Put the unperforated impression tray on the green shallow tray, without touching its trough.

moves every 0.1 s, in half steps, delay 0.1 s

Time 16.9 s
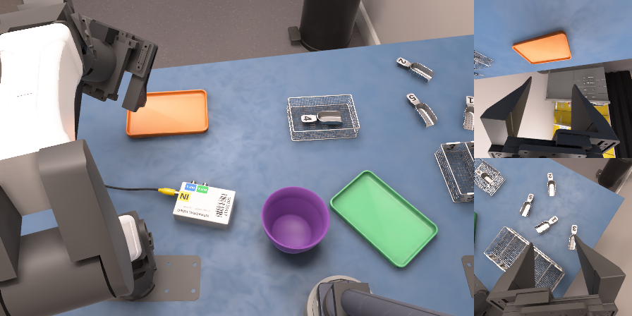C558 R618640367458581542562491578075 L450640364524580555410497543075

hold
L516498506502506500500
L544494514504514500500
L578490524506526498500
L612486535508536498493
L628484541508542498500
L634486543508544498490
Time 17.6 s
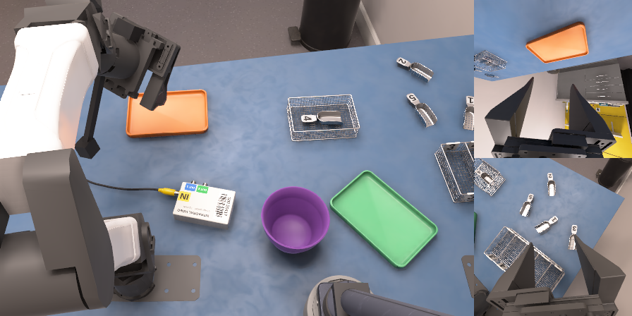C558 R618640367458581542562491578075 L464640365534580550420498559068

L638482543510546498500
L646480541512548494490
L650482537514550492500
L654486535514550490492
L654490533516552486500
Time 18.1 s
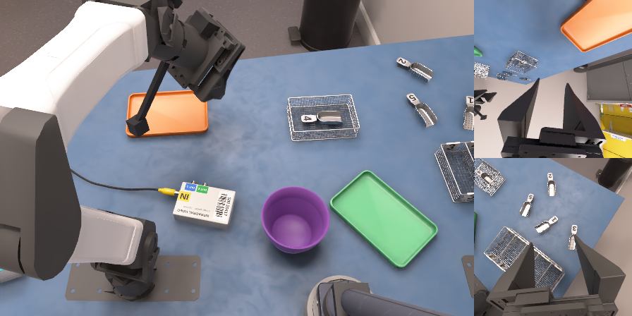C558 R618640367458581542562491578075 L489640368550579536443498582040

L656490533516554482496
L656492533518556476500
L656496535518558474500
L652506533518560474500
L646516529518562476500
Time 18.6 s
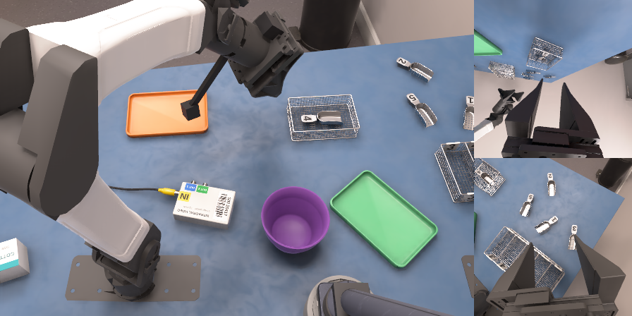C558 R618640367458581542562491578075 L514643370565573521470499595036

L622528523514554480500
L592538516508544486500
L562532512504530490500
L540518512
L528502512
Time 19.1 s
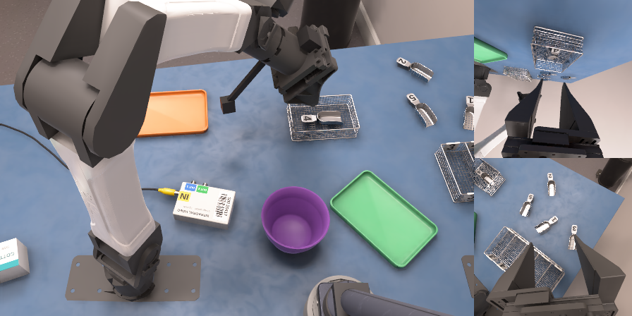C558 R618640367458581542562491578075 L527652371571570506492501600036

hold
hold
L518500512504506496500
L512526510500504500500
L510548506496504502500
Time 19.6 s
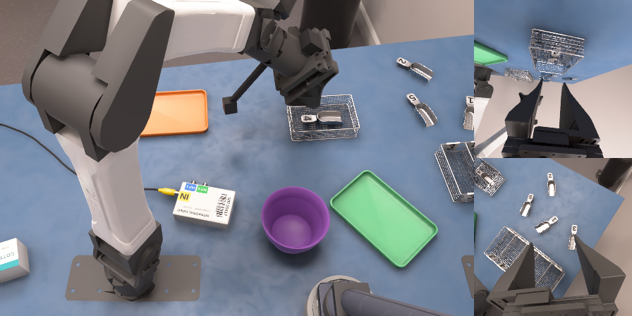C558 R618640367458581542562491578075 L528652371572570505493500600036

L508566502494504504500
L508570498494504504500
L506568494496504502500
L504562490
L502556490498504500500
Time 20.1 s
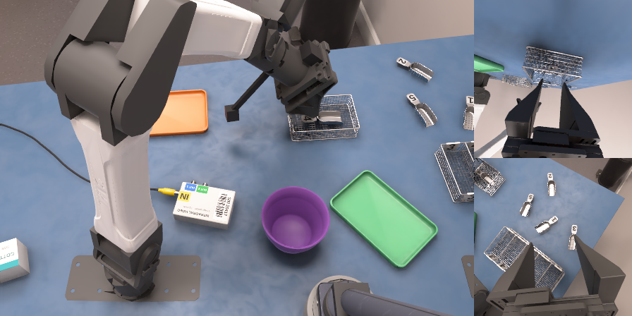C558 R618640367458581542562491578075 L528661372570572502493504600036

L502546492498504500500
L502538492498504500500
L502532492498504500500
L500526490
hold
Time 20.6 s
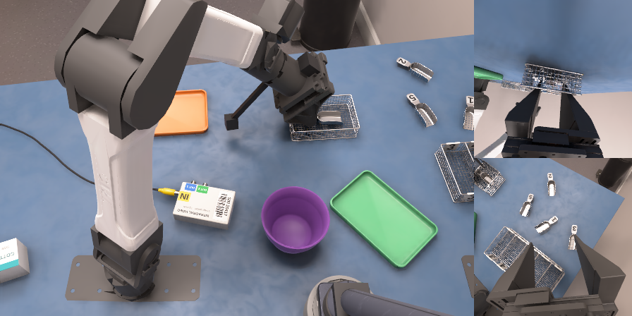C558 R618640367458581542562491578075 L528666371569572502493505600036

hold
L502520490498504500464
hold
hold
hold
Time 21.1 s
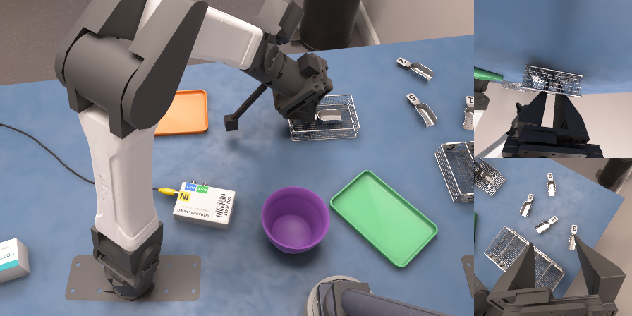C558 R618640367458581542562491578075 L528666371569572502493504600015

L500518490
L498494486496504502500
L492454480494506504500
L498420466494514502500
L512386446496528498500
L534372434504542490500
L554380418508556484500
L560416400504562486500
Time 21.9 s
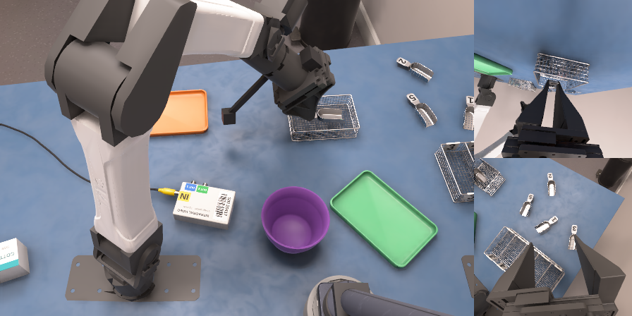C558 R618640367458581542562491578075 L529655367569573495502505600015

L553456388498564492500
L547486384494564496500
L547500386492562498500
L549506390492562496500
L551510392492562496500
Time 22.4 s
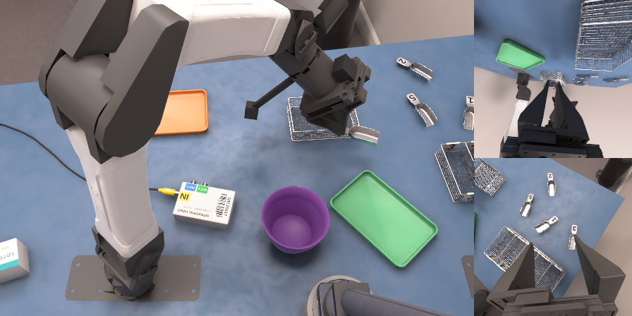C558 R618640367458581542562491578075 L538649349565570472535504593015

L551514392492562496500
L551512394494562494500
L552512406494554494500
L550514420496546494500
L540512442496532496500
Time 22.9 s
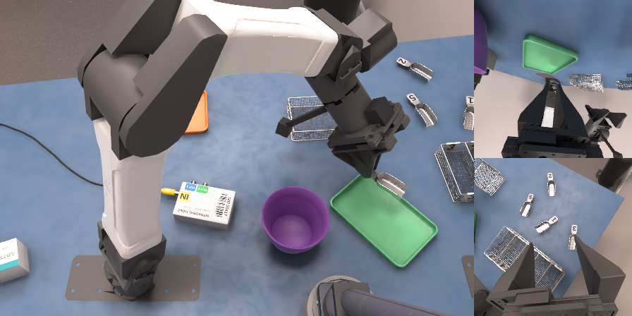C558 R618640367458581542562491578075 L546652331552569450564506576015

L526508464
hold
hold
L510500496
L504522506504504496500
L498546516510504498500
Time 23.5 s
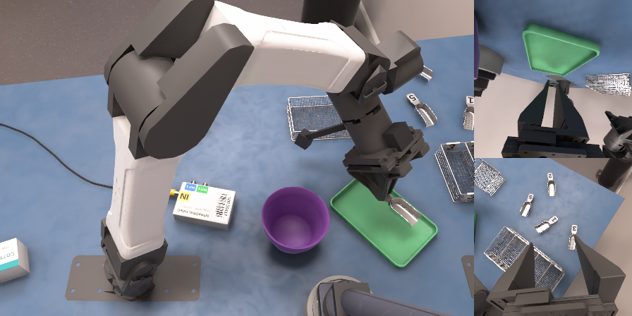C558 R618640367458581542562491578075 L549654325547569445571506570015

L492560518
L486572512508502502500
L484572508
L488564510504500504500
L492552510504500502500
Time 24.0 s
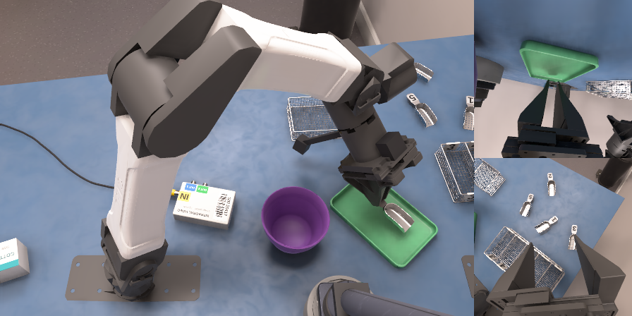C558 R618640367458581542562491578075 L547661325546570446572505569015

L492542510502500502500
L490536508
L490528508502500504500
L492524506
hold
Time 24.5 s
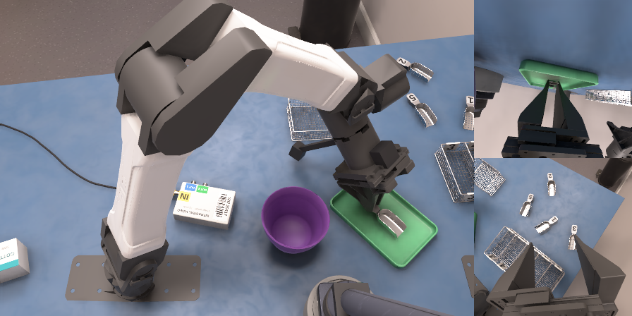C558 R618640367458581542562491578075 L547664326546570446572505569015

L494522506502500502525
hold
hold
hold
L490514504
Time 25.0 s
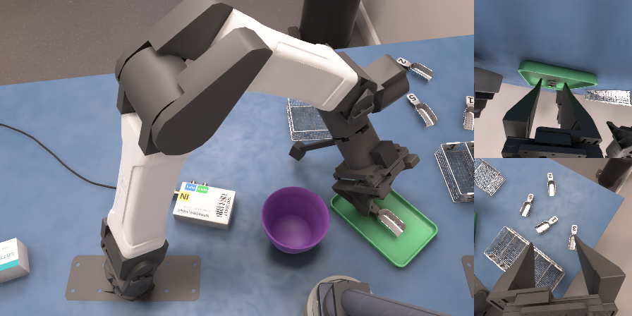C558 R618640367458581542562491578075 L547664326547570447572505569040

L482480500498502504500
L474440498496504504500
L470406498492506500500
L472374504490506490513
L472354514486506476500
L464356518480504470508
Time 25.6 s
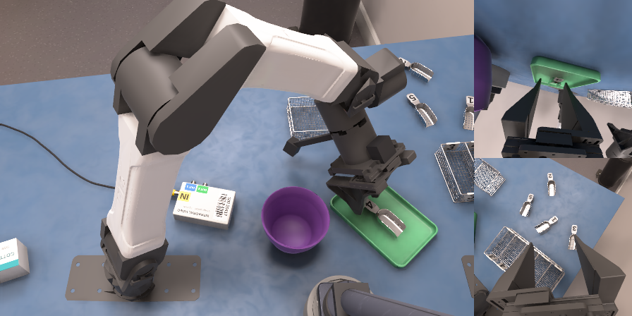C558 R618640367458581542562491578075 L544657327544570444573508568053

L462380534482500474500
L470408544488496478500
L484434536
hold
hold
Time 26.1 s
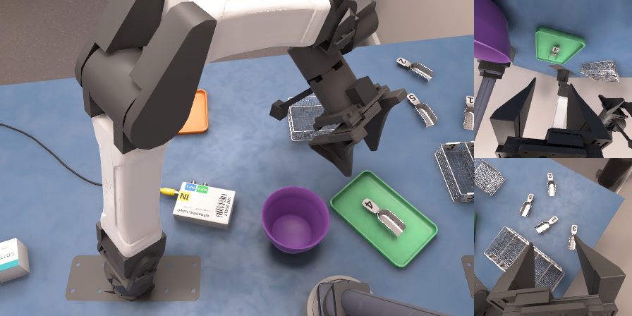C558 R618640367458581542562491578075 L539641335553561442571504570060

hold
L504484496498502494500
hold
hold
hold
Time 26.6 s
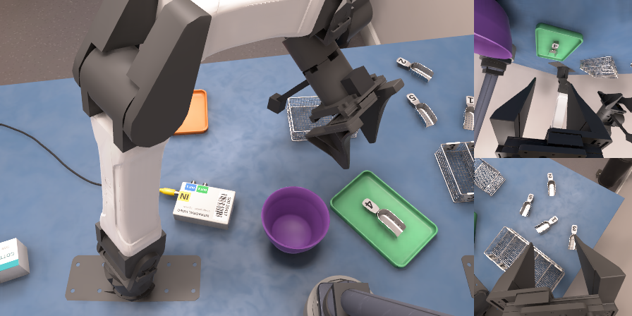C558 R618640367458581542562491578075 L538640335553561441572504569060

hold
hold
hold
hold
hold
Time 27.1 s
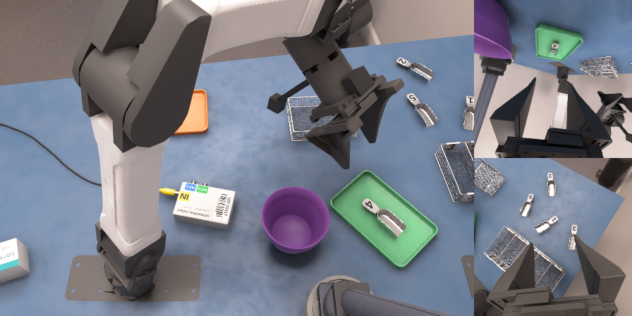C558 R618640367458581542562491578075 L538640335553561441572504569060

done
